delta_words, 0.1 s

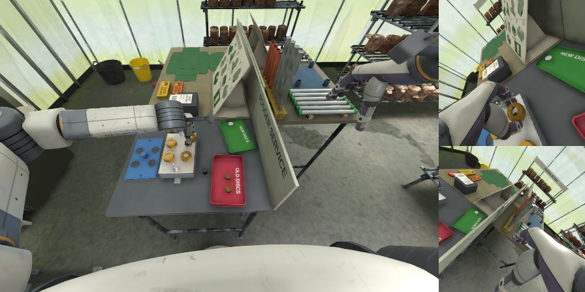R 307 245 306, 0 100 0, -10 0 99, 96, tips 15 -12 123, 21 106 124, 4 106 125, -13 107 122, -28 104 102. L -117 467 414, 0 100 1, 6 1 -100, 34, tips 16 -19 124, 24 -69 125, 6 -68 125, -10 -43 56, -22 -41 51. Base. Head -6 52. Camera 557, 0 79 61, 100 0 0

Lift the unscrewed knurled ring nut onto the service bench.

R right 1 L right 44 down 13 away 11 tipnear 1 close 16t500481496i499511497m500508497r500500500l501501501 B500500500
